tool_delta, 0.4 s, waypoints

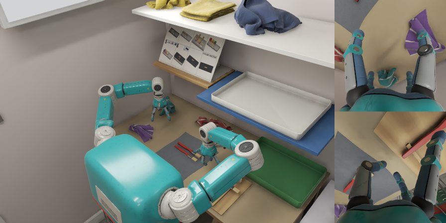R 126 1084 1007, 0 100 0, -73 1 -68, 26, tips 0 -20 123, 93 0 111, 0 20 123, -94 0 110. L -123 1013 1352, 0 100 0, -73 0 -68, 126, tips 0 73 123, 73 0 123, 0 -73 123, -73 0 123. Base. Camera 1153, -5 59 80, 100 8 0

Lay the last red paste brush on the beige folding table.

R593518507500500500499t500501500i503500497m500500500r497500497 L500500500
